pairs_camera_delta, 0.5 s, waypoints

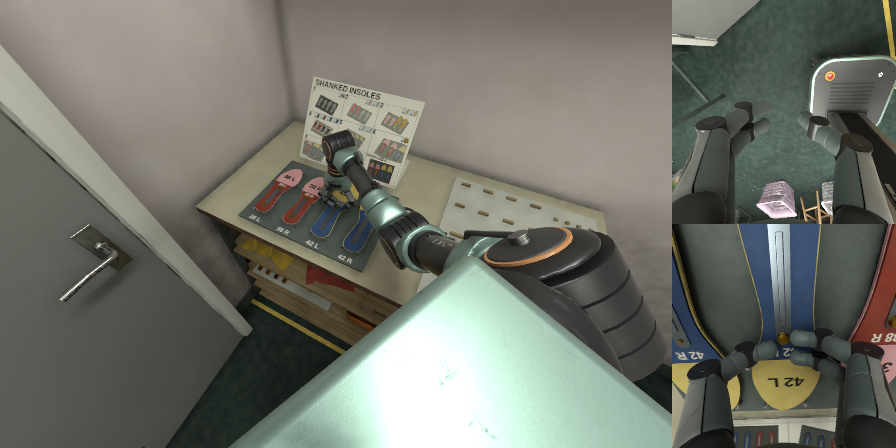R 4 -64 862, -1 61 79, -89 -36 28, 12, tips 0 -15 130, 12 14 131, -12 13 130. L -326 549 508, -9 69 72, 86 -31 40, 30, tips 0 24 145, 12 -23 147, -12 -23 147. Base. Head -36 52. Camera 1512, 0 -61 -79

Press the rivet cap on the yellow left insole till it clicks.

R: position x=-17 y=-4 z=-2 grip=+1 thumb thumb_x=+0 thumb_y=+0 thumb_z=+0 index index_x=+0 index_y=+0 index_z=+0 middle middle_x=+0 middle_y=+1 middle_z=+0 | L: position x=+0 y=+0 z=+0 rotation rx=+0.1 ry=+0.0 rz=+0.0 grip=+1 thumb thumb_x=+0 thumb_y=+0 thumb_z=+0 index index_x=+0 index_y=+0 index_z=+0 middle middle_x=+0 middle_y=+0 middle_z=+0 | base forward=+0 left=+0 turn_left=+0.0
